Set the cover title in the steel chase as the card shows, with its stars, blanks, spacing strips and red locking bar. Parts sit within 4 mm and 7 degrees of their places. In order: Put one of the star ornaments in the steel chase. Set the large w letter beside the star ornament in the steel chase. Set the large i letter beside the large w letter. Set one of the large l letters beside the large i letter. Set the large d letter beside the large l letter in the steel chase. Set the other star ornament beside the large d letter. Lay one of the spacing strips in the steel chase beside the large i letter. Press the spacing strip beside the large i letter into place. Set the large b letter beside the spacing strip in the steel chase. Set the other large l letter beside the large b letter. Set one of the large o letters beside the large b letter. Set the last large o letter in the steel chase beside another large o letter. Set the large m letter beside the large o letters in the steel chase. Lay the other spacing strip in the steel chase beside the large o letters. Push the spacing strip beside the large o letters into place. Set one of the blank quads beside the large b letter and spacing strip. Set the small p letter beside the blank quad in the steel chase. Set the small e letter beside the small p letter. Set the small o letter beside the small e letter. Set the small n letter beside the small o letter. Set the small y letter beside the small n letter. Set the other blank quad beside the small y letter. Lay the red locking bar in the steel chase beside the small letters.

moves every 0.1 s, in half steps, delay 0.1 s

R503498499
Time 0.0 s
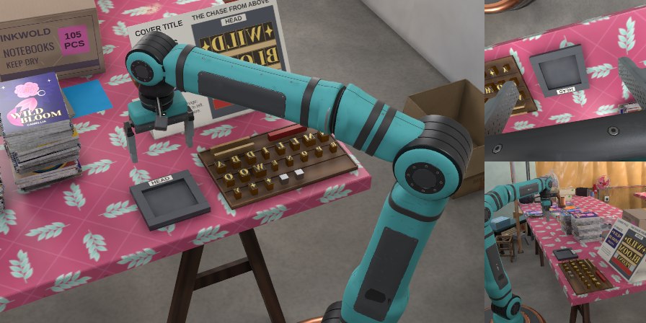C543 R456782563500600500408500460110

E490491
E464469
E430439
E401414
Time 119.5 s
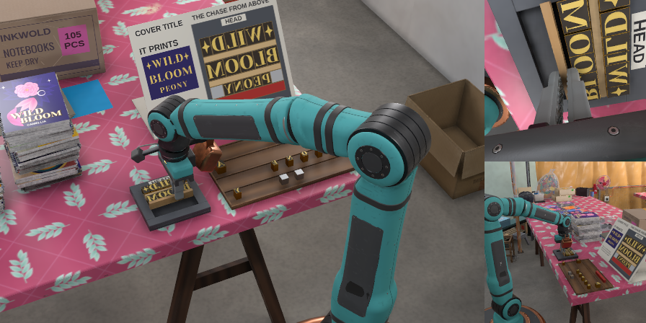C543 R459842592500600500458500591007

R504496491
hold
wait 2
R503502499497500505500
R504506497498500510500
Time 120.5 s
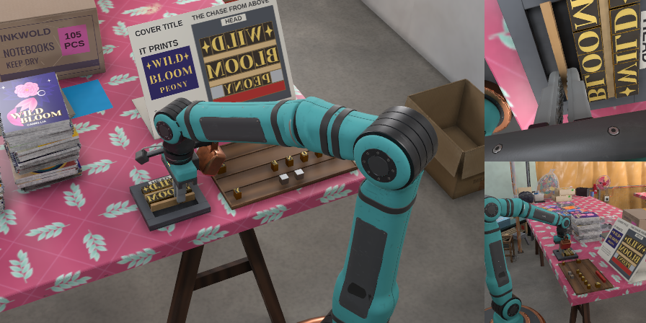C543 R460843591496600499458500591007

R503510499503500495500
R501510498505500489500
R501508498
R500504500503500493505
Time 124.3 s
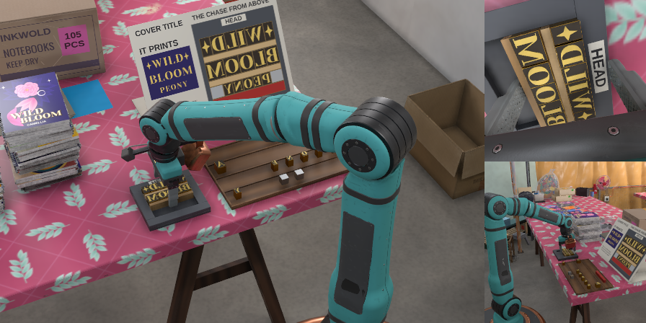C543 R450846601495599511459488590090

R503472499
R505468498
R518470499
R538474504498500499500
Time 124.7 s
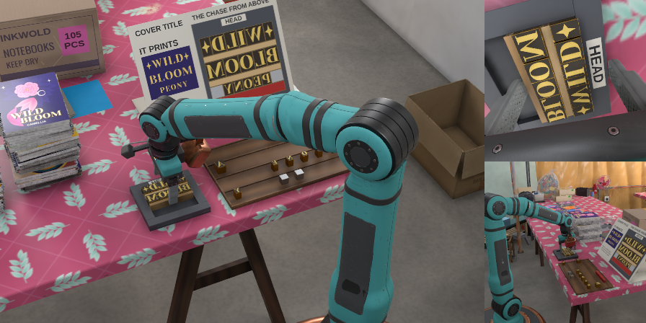C543 R451843601495599511459488590090

R567478507496500498500
R593480512496500498460
R617482514495500497460
R632484514495500498460
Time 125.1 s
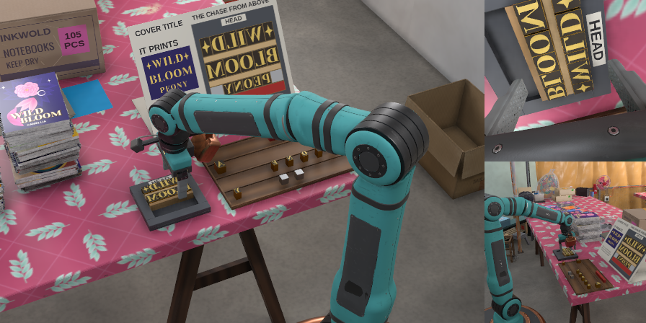C543 R458840602495599510459489590080

R640486516495500498469
R642490517
R642492517495500496500
R642496517
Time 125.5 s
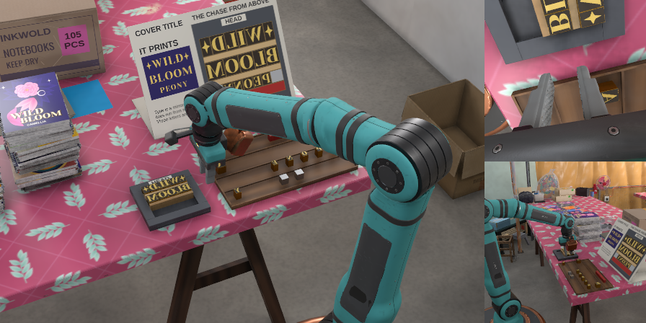C543 R478837605496600507458492591027

R642498517495500496500
R642502517495500496500
R637504517495502496500
R628506515495500496500
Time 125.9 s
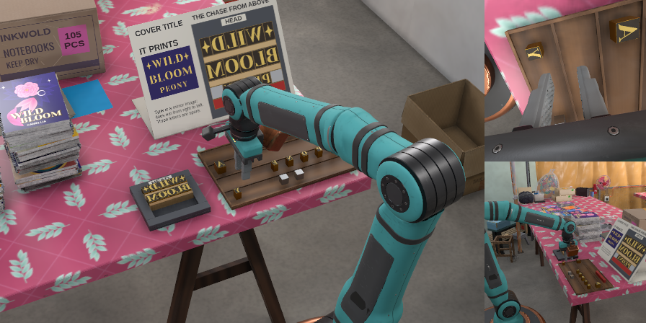C543 R500837608497600504458495591027

R609508512495500496500
R586508508495500496500
R560506508
R538504504
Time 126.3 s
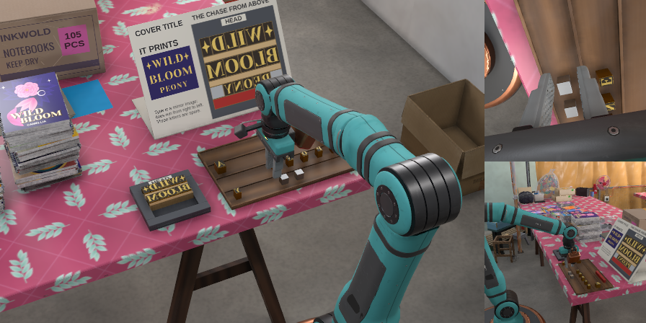C543 R518839610498600501458498591027

hold
R509500500
hold
hold
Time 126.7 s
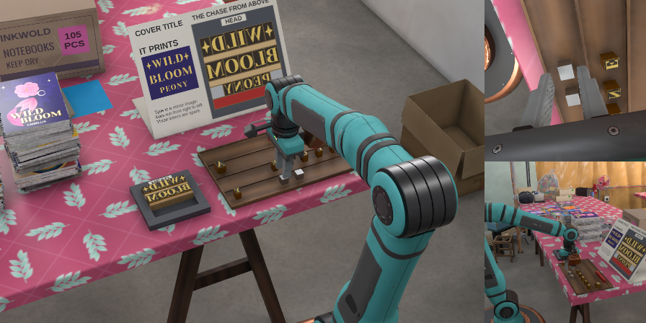C543 R522839611500600501458499591027

hold
R501510498
R501522498500502500500
R501530498
R501530498
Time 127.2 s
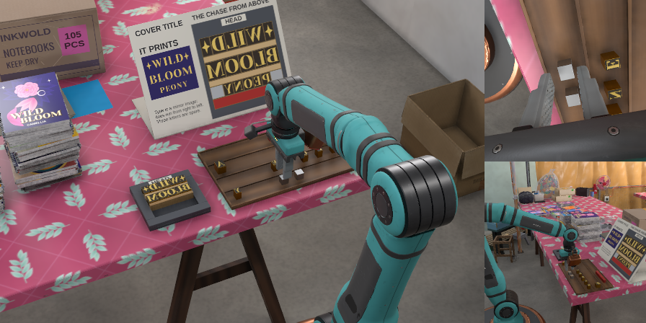C543 R522841611500600500459499591027

R500522500500500500500
hold
R500506500
hold
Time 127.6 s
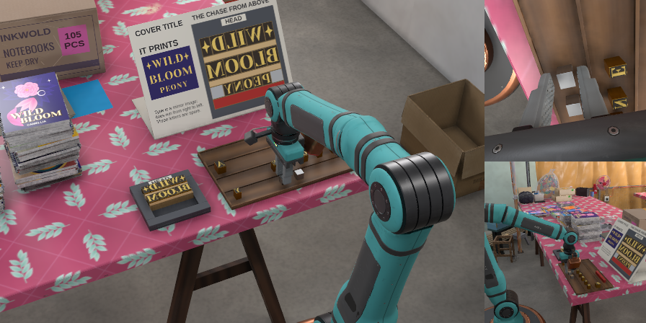C543 R522845611500600500459500591027

R501500498500500500487
hold
hold
R501498498500500500496
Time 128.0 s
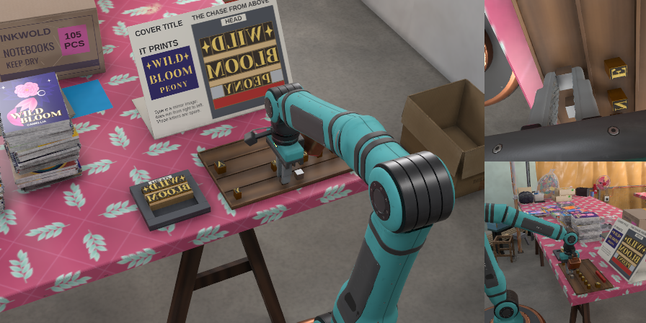C543 R522845611500600500459500591017

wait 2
R501496498
R501488498
R501474498
R501460498
R497452497
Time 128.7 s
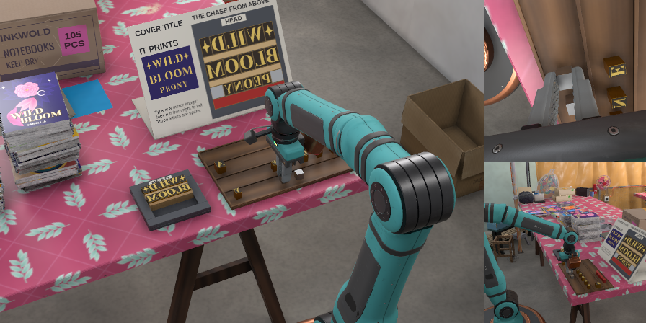C543 R522843611500600500459500591016

R485458493
R466468487
R440478478
R415482469
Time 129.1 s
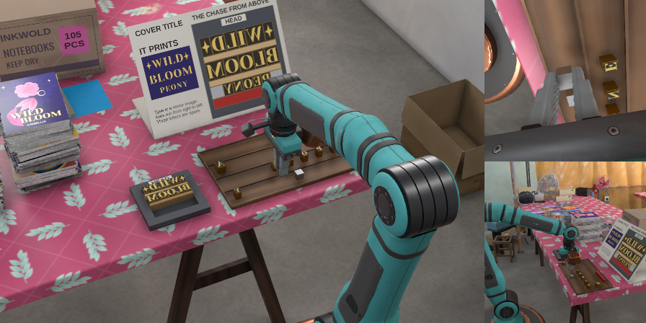C543 R520837610500600500459500591016

R397484461
R384486457
R376490453
R373494452
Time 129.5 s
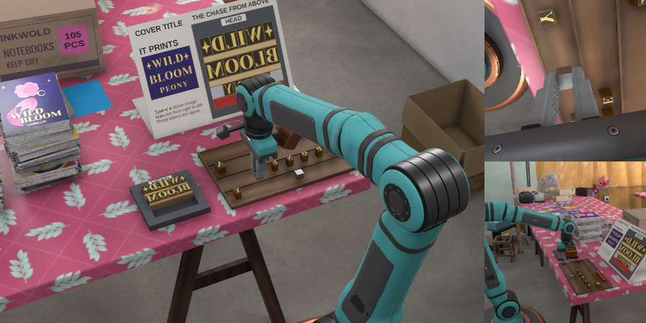C543 R504835604501600501459500591016

R371500451
R373504452
R376508453
R385510457
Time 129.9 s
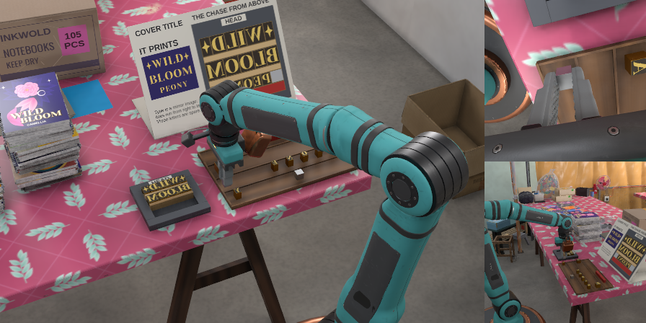C543 R485835597501600501459500591016

R403510463499498502500
R422510469
R446508478
R466506487
